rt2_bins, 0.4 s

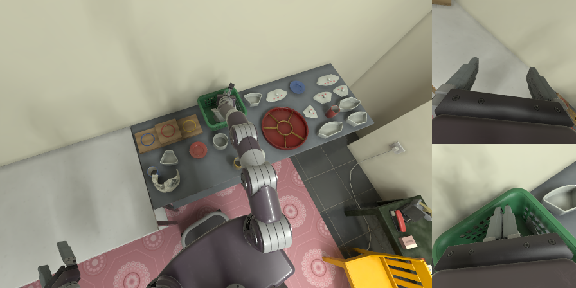R 699 -474 127, 63 -48 -61, -60 -80 0, 6. L 362 460 286, 93 22 -29, 31 -90 31, 94. Base. Camera 183 -38 1092, 28 -22 -93, -53 -85 4

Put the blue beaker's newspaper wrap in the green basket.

0 127 128 112 128 128 128 255 128 128 128 128 128 128 0 128 128 128
